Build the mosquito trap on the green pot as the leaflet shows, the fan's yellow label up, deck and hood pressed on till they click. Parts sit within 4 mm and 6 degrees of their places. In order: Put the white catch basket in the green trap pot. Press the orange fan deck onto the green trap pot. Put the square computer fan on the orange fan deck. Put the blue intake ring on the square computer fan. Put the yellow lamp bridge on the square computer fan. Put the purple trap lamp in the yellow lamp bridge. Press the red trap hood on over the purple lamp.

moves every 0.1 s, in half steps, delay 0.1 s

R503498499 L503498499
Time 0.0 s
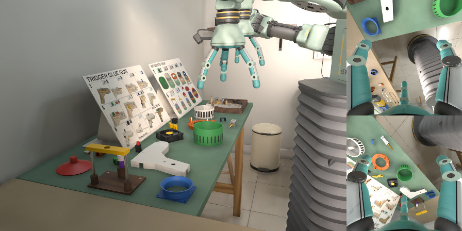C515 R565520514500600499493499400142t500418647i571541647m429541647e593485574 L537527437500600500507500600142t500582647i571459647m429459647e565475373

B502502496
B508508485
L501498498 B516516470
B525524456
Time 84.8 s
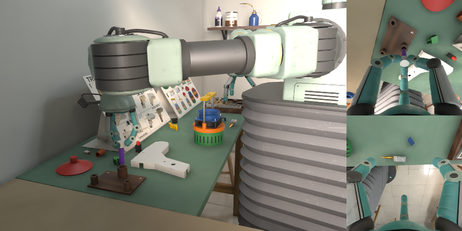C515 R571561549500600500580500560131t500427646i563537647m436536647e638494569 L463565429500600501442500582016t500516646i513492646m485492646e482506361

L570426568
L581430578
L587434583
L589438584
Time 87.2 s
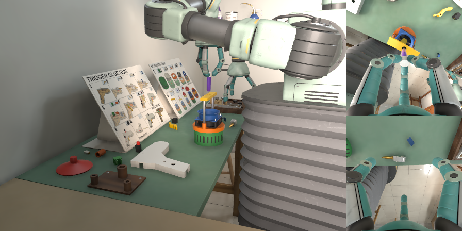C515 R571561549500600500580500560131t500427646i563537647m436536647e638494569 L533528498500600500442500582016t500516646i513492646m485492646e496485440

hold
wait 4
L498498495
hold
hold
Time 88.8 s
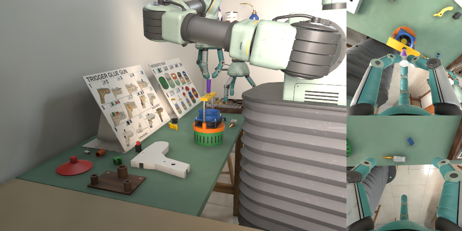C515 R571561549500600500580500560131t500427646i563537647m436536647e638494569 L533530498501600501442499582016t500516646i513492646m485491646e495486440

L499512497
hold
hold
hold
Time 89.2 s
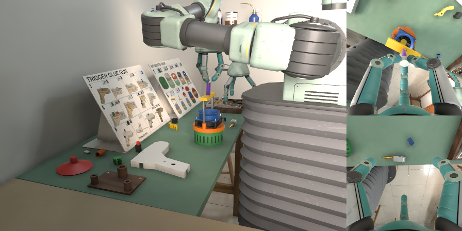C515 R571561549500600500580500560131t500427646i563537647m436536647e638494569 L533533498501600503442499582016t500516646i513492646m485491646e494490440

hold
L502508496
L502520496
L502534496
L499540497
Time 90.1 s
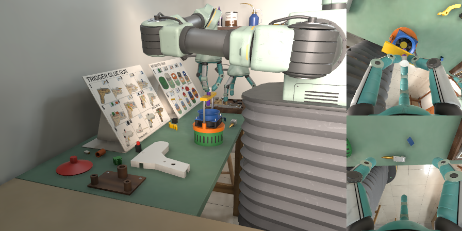C515 R571561549500600500580500560131t500427646i563537647m436536647e638494569 L533542498501600502442499582016t500516646i513492646m485491646e493496440

Lt500498499i497502499m504502499
Lt500501500i501500500m499500500
L499498497t500502500i502499500m498499500
Lt500503500i502498500m497498500
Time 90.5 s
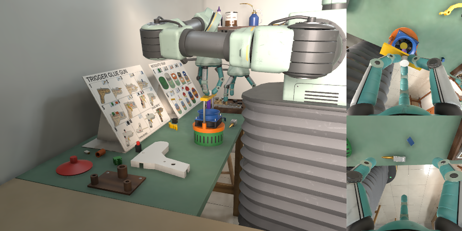C515 R571561549500600500580500560131t500427646i563537647m436536647e638494569 L533544498501600503442499582018t500517646i515492647m485491647e493498440

Lt500504500i503498500m496498500
Lt500505500i505497500m496497500
Lm497498500
hold
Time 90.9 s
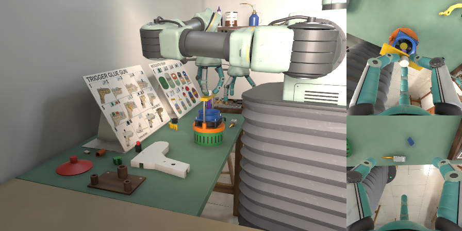C515 R571561549500600500580500560131t500427646i563537647m436536647e638494569 L533544498501600503442499582028t500523646i519489647m480489646e493498440

Li502499500
hold
Lt500501501
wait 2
L502484496
L502470496t500503500i503498500m497498500
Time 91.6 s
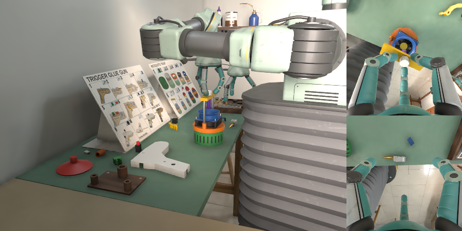C515 R571561549500600500580500560131t500427646i563537647m436536647e638494569 L533544498501600503442499582033t500525647i521488647m479488647e493498440

L499452497t500504500i504498500m496498500
L494444494
L475450487
L454466475
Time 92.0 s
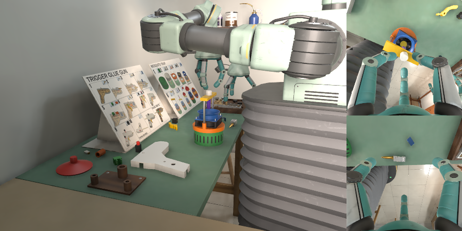C515 R571561549500600500580500560131t500427646i563537647m436536647e638494569 L532537498501600503442498582040t500528647i524486647m476486647e493493439

L421490462
L397508451e457512424
L383520443
L379528441
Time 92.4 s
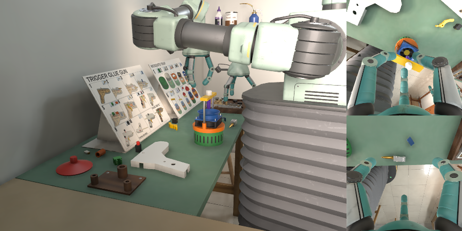C515 R571561549500600500580500560131t500427646i563537647m436536647e638494569 L519535492501600503442498582041t500529647i525486647m475486647e488491431

L379534441
L379536441
L380538444
L381538442
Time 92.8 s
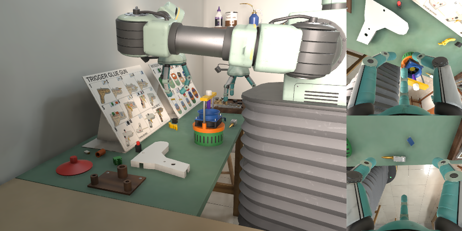C515 R571561549500600500580500560131t500427646i563537647m436536647e638494569 L498541482501600503442499582041t500529647i525486647m475486647e482494415

L380540444499500502500
L381540442
L380540444497500501500
L381540442
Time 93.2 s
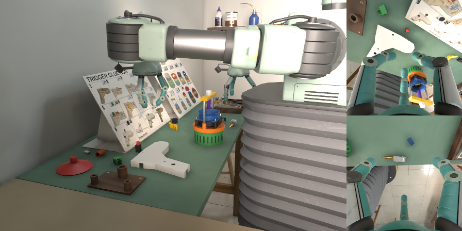C515 R571561549500600500580500560131t500427646i563537647m436536647e638494569 L478549473501600502442499582041t500529647i525486647m475486647e479497403

L381540442
L383540443
L382542445
L382542445
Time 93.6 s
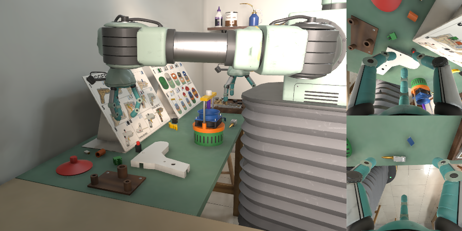C515 R571561549500600500580500560131t500427646i563537647m436536647e639494569 L458556464502600501442500582041t500529647i525486647m475486647e478499396

L382544445498500504500
L385546444
L388550446
L395552450
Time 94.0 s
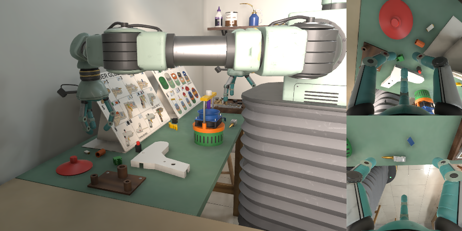C515 R571561549500600500580500560131t500427646i563537647m436536647e639494569 L437564455501600500442500582041t500529647i525486647m475486647e477503396

L414546461
L438540471
L467530482
L485522490
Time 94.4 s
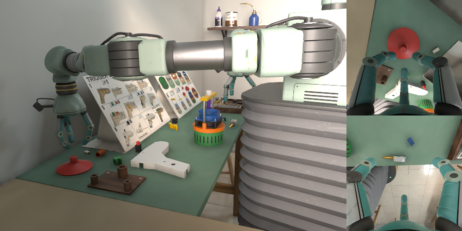C515 R571561549500600500580500560131t500427646i563537647m436536647e639494569 L424571449501600500442500582041t500529647i525486647m475486647e478507404

L497512494
L501504498
hold
hold
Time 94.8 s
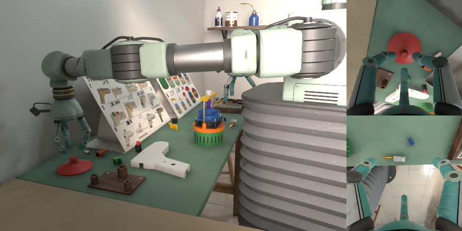C515 R571561549500600500580500560131t500427646i563537647m436536647e639494569 L421575448501600500442500582041t500529647i525486647m475486647e479509407

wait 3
L506498497
L508496498
hold
L505496498
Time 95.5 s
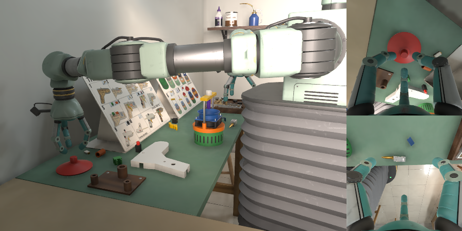C515 R571561549500600500580500560131t500427646i563537647m436536647e639494569 L422575448500600500442500582041t500529647i525486647m475486647e479509406

hold
hold
L504510497t500495500i496502500m504502500
L505524496t500495499i495503499m504502499
L505540496t500489496i487508495m513507495
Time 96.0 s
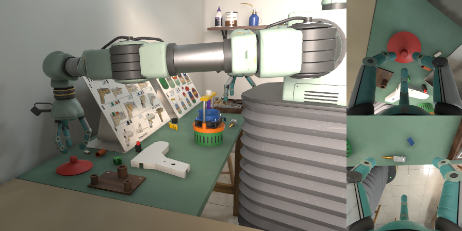C515 R571561549500600500580500560131t500427646i563537647m436536647e639494569 L422575448500600500442500582040t500528647i524486647m476486647e479509406

L504544497t500497499i497502499m503502499
L504538497t500492497i490505496m510506496
L505528498t500504502i504497503m496498503
hold
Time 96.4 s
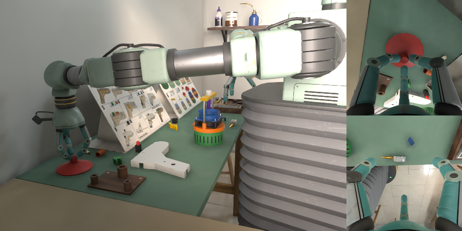C515 R571561549500600500580500560131t500427646i563537647m436536647e639494569 L422582448501600500442500582022t500520645i516491644m484491644e479514407

Li507496503m494496503
Li503498501m497498501
Lt500496500i496502500m503502500
hold
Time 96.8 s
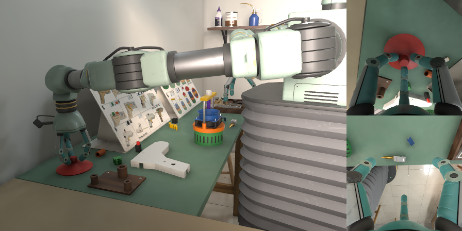C515 R571561549500600500580500560131t500427646i563537647m436536647e639494569 L422584448500600500442500582031t500524646i520488647m480488647e480515408

Lt500495500i495503500m504503500
Lt500495500i495503500m504502500
Lt500496500i495503500m504502500
Lt500501500i499501499m505502500
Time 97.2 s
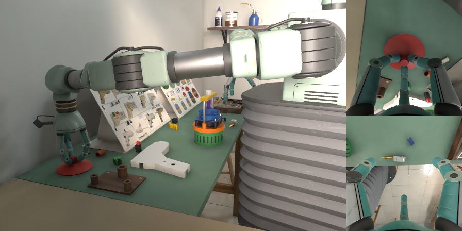C515 R571561549500600500580500560131t500427646i563537647m436536647e639494569 L422584448500600500442500582021t500519646i516490647m484491647e480515408

Lt500496498i494504497m505503498
Lt500488494i484510490m514508491
Lt500483492i479512487m518510488
L504498497
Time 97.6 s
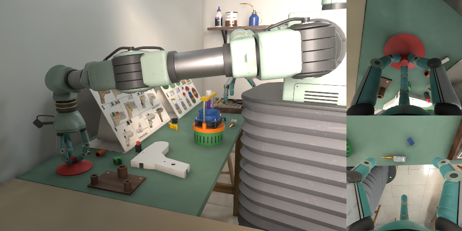C515 R571561549500600500580500560131t500427646i563537647m436536647e639494569 L422584448500600500442500582017t500518646i514492647m486492647e480515408

hold
Li481512488
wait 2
L504484497
L505468498
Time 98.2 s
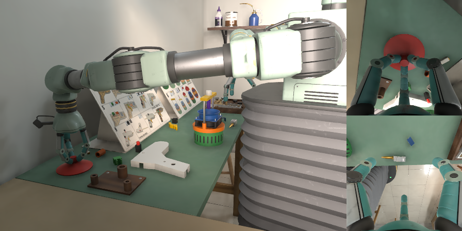C515 R571561549500600500580500560131t500427646i563537647m436536647e639494569 L422584448500600500442500582016t500517646i514492646m487493646e480515408

L517444502
L532426508
L558414520e491460454
L579412531
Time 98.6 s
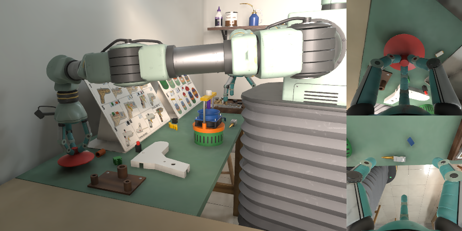C515 R571561549500600500580500560131t500427646i563537647m436536647e639494569 L425575449500600500442500582016t500517646i514492646m487493646e479510404

L596418541
L605426546t500483491i479514486m519511488
L611434547500500500500t500481490i476515484m521513486
L613438548t500479488i474517481m523514483
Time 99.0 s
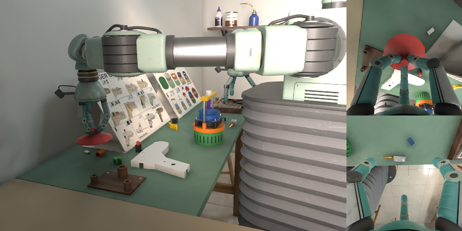C515 R571561549500600500580500560131t500427646i563537647m436536647e639493569 L440562456500600500442499582016t500517646i514492646m487493646e477504396

L615442549
L617444549
L618446550m523513484
L618446550500500500500
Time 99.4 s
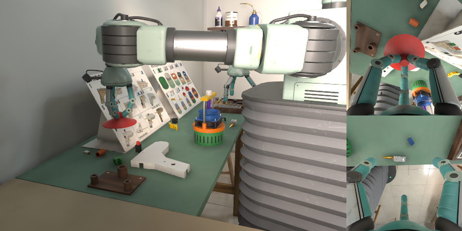C515 R571561549500600500580500560131t500427646i563537647m436536647e638493569 L459553465499600500442499582015t500516646i513492646m487493646e478499395

L617448549t500481490i478515484m521512486
L617448549t500485493i482513489m516509491
L617448549
L617448549
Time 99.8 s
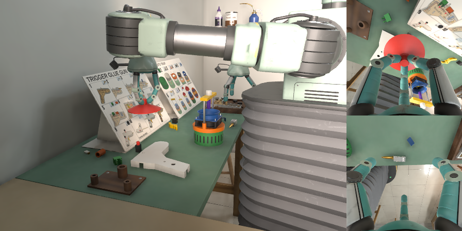C515 R571561549500600500580500560131t500427646i563537647m436536647e638493569 L479544473499600500442499582016t500517646i514492647m487493646e479494402

L617448549500500500500m516510490
L617450548
L617450548e529482581
L617452548e534482584
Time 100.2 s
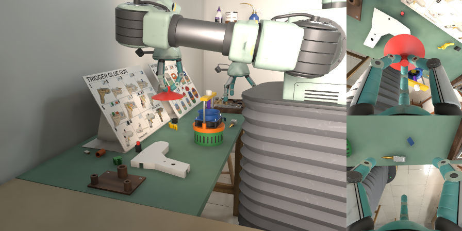C515 R571561549500600500580500560131t500427646i563537647m436536647e638493569 L499536482498600500442499582016t500517646i514492647m487493646e482489413

L618456550
L618460550502500501500
L617470549
L609484546
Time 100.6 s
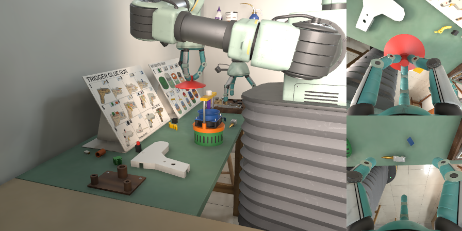C515 R571561549500600500580500560131t500427646i563537647m436536647e638494569 L518529491498600500442498582016t500517646i514492647m487493646e488485428

L587500536
L562516524
L533522511
L517520502
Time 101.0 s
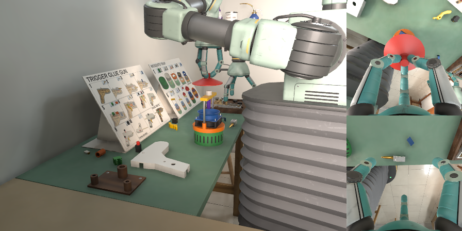C515 R571561549500600500580500560131t500427646i563537647m436536647e638494569 L533529498498600501442498582016t500517646i514492647m487493646e495485440

L505512498
hold
hold
hold
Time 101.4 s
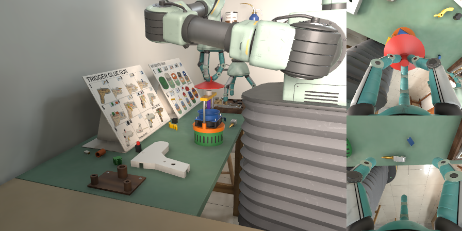C515 R571561549500600500580500560131t500427646i563537647m436536647e638494569 L534532498498600501442498582016t500517646i514492647m487493646e496487441

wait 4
L500498496i482514488m516509490
L497498496
hold
L497498496
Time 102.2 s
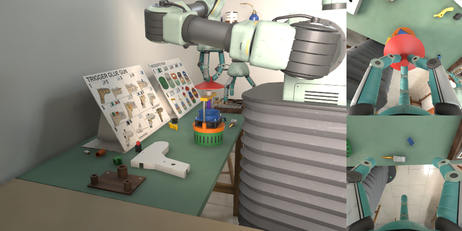C515 R571561549500600500580500560131t500427646i563537647m436536647e638494569 L534532498498600501442498582016t500517646i514492647m487493646e496487441

hold
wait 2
L500504496499500502500
L498510495
L500518496
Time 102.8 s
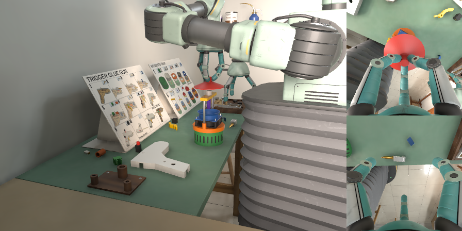C515 R571561549500600500580500560131t500427646i563537647m436536647e638494569 L533532498498600500442498582016t500517646i514492647m487493646e495487441

L500518496
L500516496
L500512496
hold
